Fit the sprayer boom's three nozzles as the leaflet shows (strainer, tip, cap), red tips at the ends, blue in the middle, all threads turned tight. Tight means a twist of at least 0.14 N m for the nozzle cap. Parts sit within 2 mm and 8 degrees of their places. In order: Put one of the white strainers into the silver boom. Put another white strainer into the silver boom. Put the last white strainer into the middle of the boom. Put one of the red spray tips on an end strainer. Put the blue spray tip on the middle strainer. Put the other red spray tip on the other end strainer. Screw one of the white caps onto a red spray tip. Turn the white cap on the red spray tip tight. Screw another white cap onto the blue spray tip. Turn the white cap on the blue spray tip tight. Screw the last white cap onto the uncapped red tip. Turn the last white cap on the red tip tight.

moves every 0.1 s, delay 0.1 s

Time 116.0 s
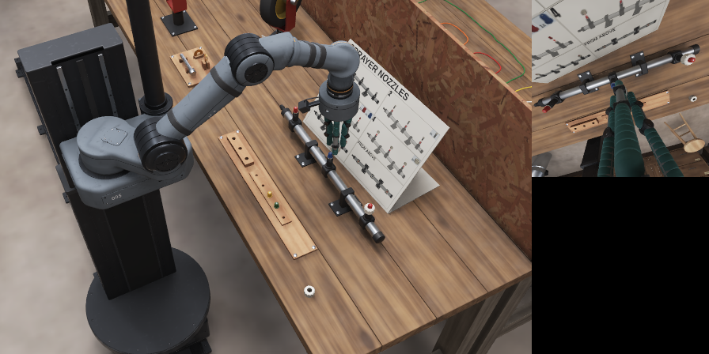C550 R552813543505600502578497437025e496723520

hold
hold
hold
hold
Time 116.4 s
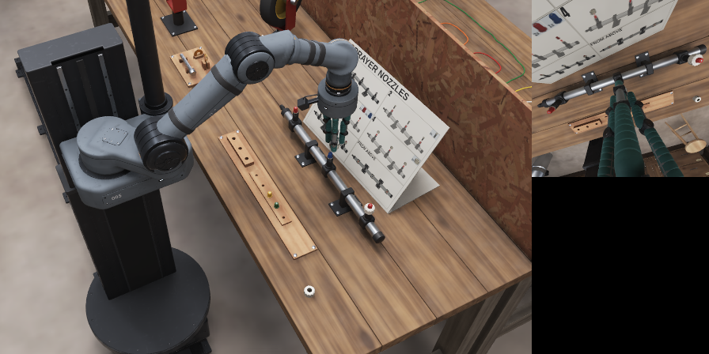C550 R552814545505600502578497437025e496723522

R499502500
R499504500
R499506499
R499506499
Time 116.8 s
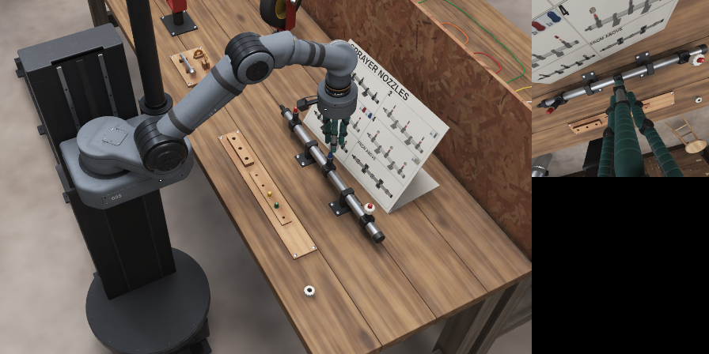C550 R552815545505600502578497437025e496723522

R498505500
R499505500
R499505500
R499505500
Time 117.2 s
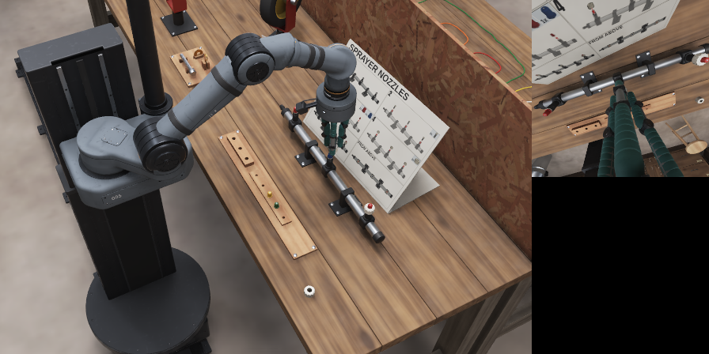C550 R551817545505600502578497437025e496724522

R499505500
R498505500
R498505500
R499505500
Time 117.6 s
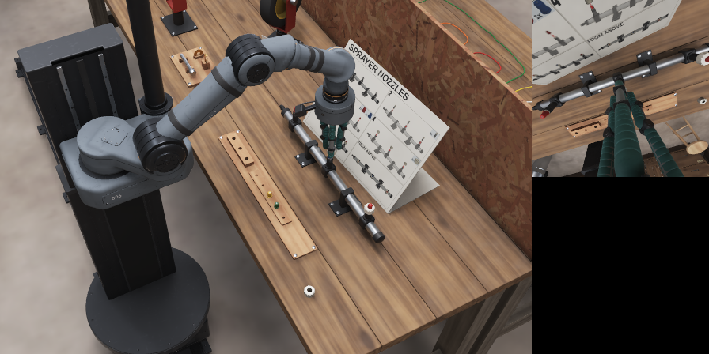C550 R550820545505600502578497437025e496724522

R499505500
R499505500
R499504500
R500503499
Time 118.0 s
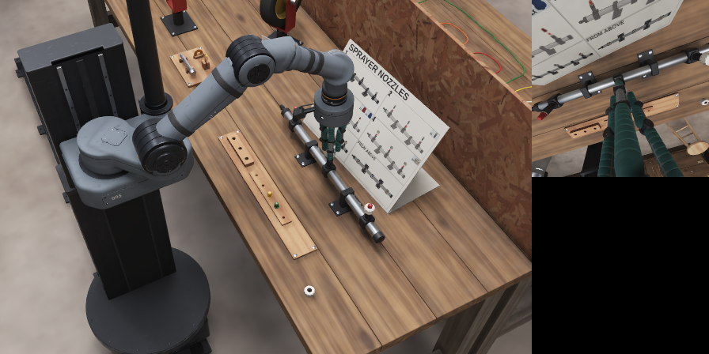C550 R550821545505600502578497437025e496725522

R500503499
R500503500
hold
R500502500
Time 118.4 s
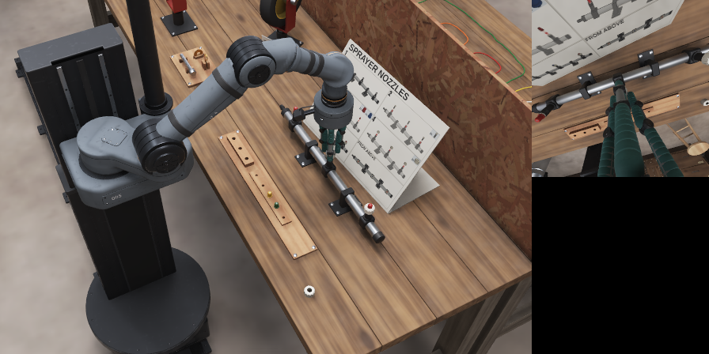C550 R550823545505600502578497437025e497726522

R500503500
R500503500
R500502500
R500503500
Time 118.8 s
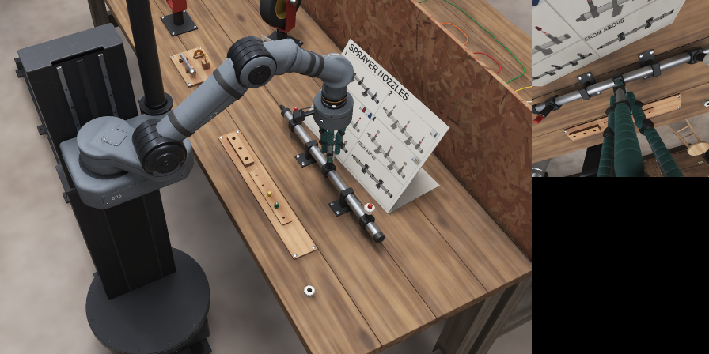C550 R550824545505600502578497437025e497726522

R500503500
R500503500
R500503500
R499503500
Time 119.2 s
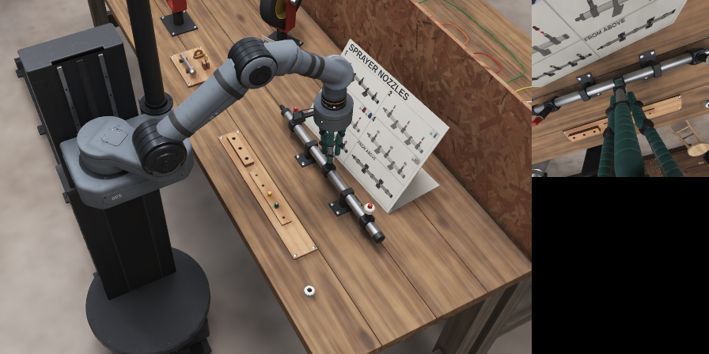C550 R550825545505600502578497437025e497727522

R499504500
R499505499
R500500500
hold
hold
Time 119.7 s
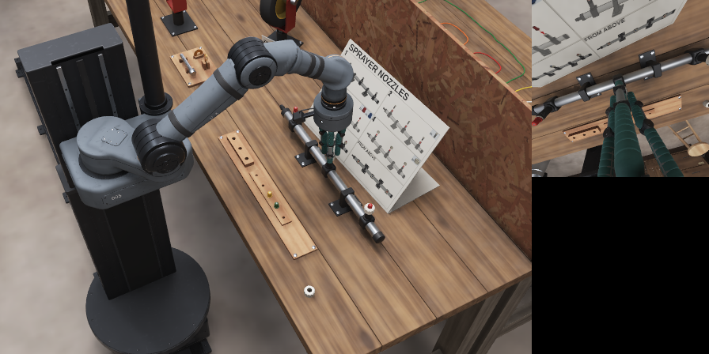C550 R550825545505600502578497437025e497727522

hold
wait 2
R499500500501522500500
R499500500502545501500
R499500500503553501500
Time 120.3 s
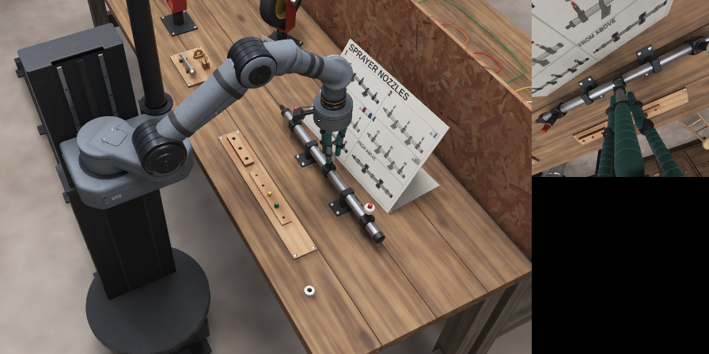C550 R550825545506600502569497427025e497726522

R499500500503553501500
R499500500503553501500
R499501500503553501500
R499501500503553501500
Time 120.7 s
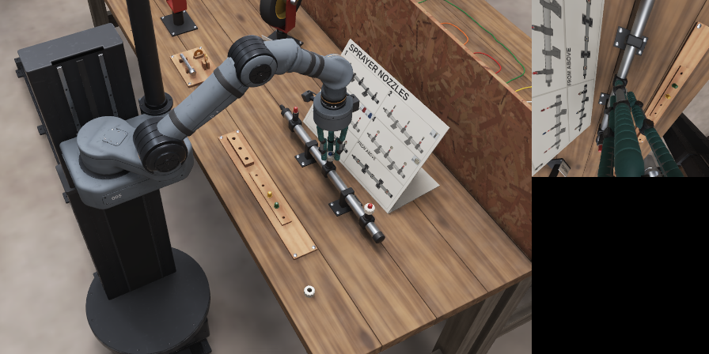C550 R550825545505600501486502401025e497726523

R499501500503553501500
R499501500503553501500
R499501500503553501500
R499500500503553501500
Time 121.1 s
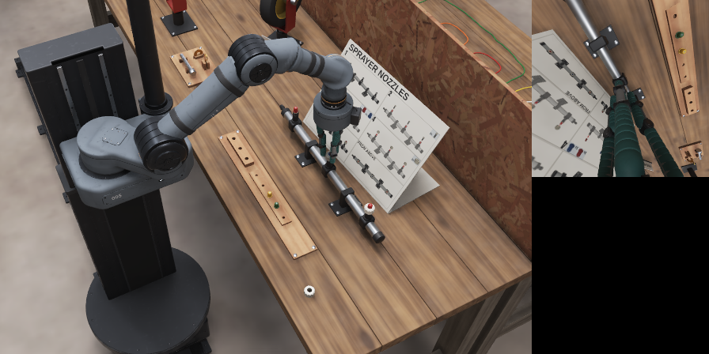C550 R550825545505600501419505442025e498726523

R499500500503553501500
R499500500503553501500
R499500500503553501500
R499500500503553501500
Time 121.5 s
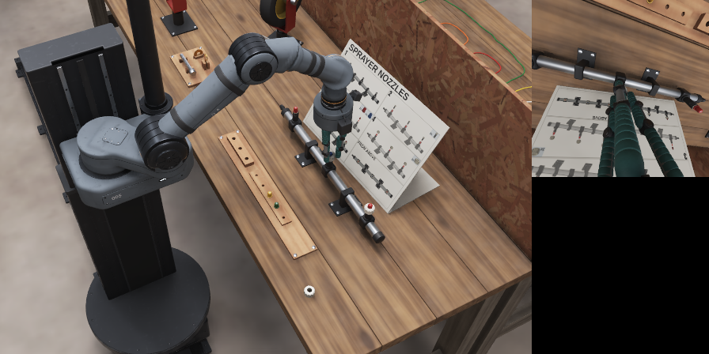C550 R550825545505600501402505518025e498725524

R499500500503553501500
R499500500503553501500
R499500500503550501510
R499500500502531501500
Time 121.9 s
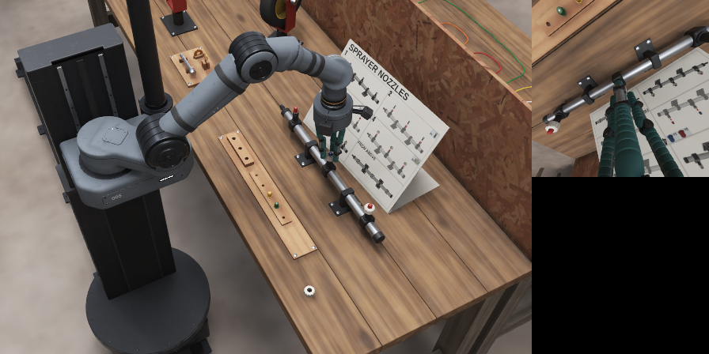C550 R550825545505600501444502583025e498724524

R499500500501511500500
hold
R501500500500496500500
R501500500499478500500
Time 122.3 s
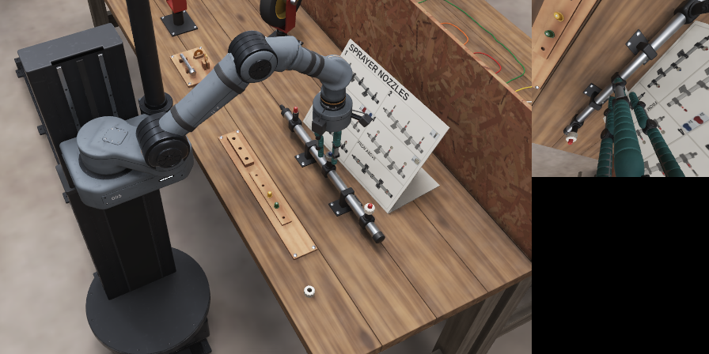C550 R550826545505600502461500592035e498724524

R500500500498459500500
R500500500498450499500
R500500500498449499500
R500500499498449499500
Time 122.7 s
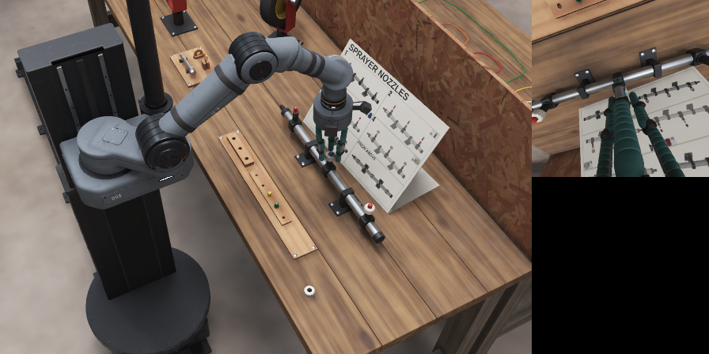C550 R550826545505600502415503552035e498725524

R500500500498448499500
R500500500498448499500
R500500500498449499500
R500500500498449499500
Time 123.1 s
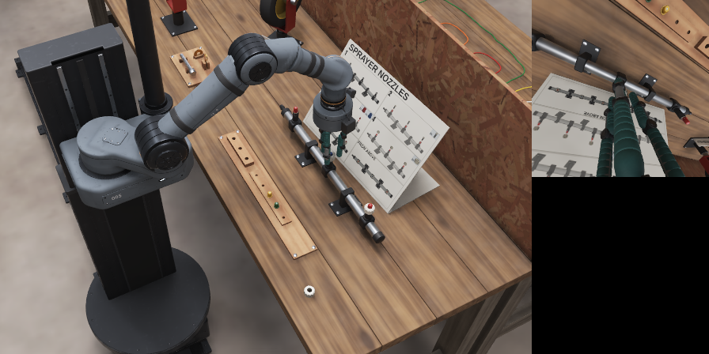C550 R550826545505600502403506477035e498725523

R500500500498449499500
R501500500497449499500
R501500500497449499500
R500501500498449500500
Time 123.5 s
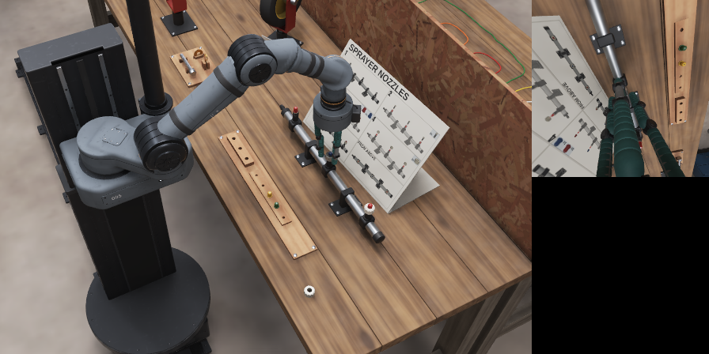C550 R550825545506600502439505421035e497725523

R499501500498449500500
R500500500498449499500
R500499500498448499500
R500499500498449499500
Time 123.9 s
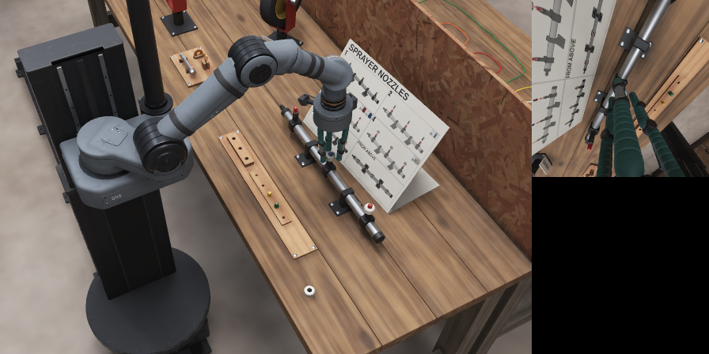C550 R550826545505600502521501402035e497726522

R500500500497449499500
R500500500497449499500
R500500500498449500500
R500500500498449500500
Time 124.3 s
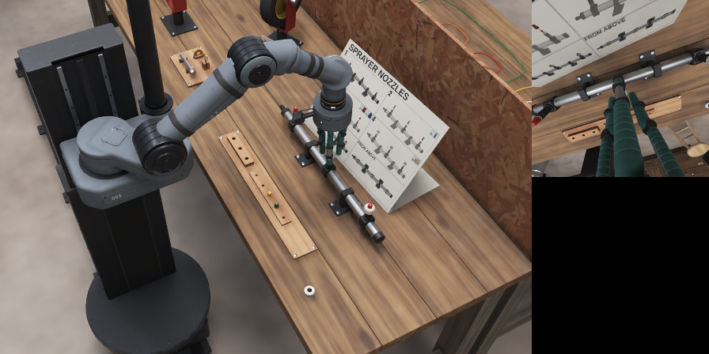C550 R550826545506600502578497437035e497726522

R501501499498449499500
R500500500497448499500
R500500500497448499500
R500500501498449499500
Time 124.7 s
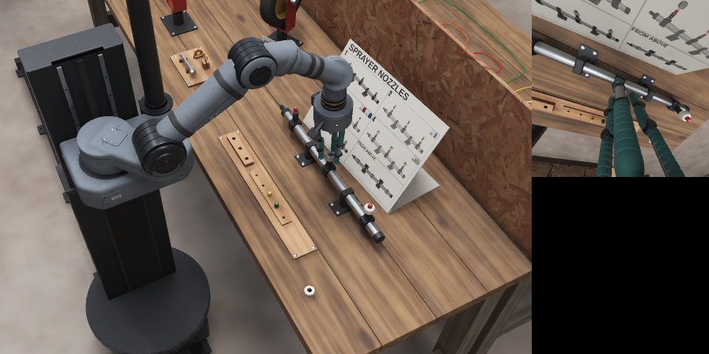C550 R550825545505600502598495520035e497727522

R500500500498449499500
R500500500498449499500
R500500500498452499500
R500500500498470500500
